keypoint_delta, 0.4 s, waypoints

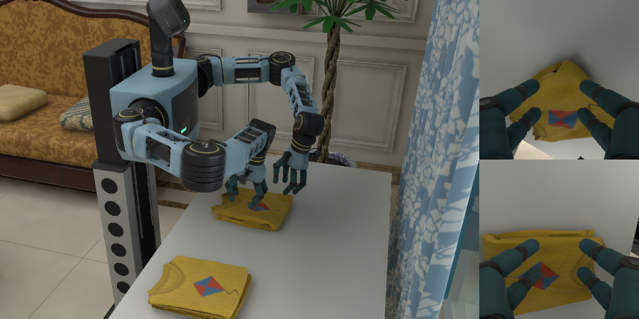R 14 768 1189, -20 98 6, -93 -21 31, 42, tips 19 -29 131, 19 30 131, -19 29 131, -19 -29 131. L 145 786 1294, -27 96 4, 45 16 -88, 43, tips 19 30 131, 19 -29 131, -19 -29 131, -19 29 131. Base. Camera 1623, 0 47 88, 100 0 0

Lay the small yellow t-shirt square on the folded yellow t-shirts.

R559518471504499498504502500i500500500m500501500r500499500 L505506513542506518490500483t500500500i500500500m500500500r500500500 B500500500
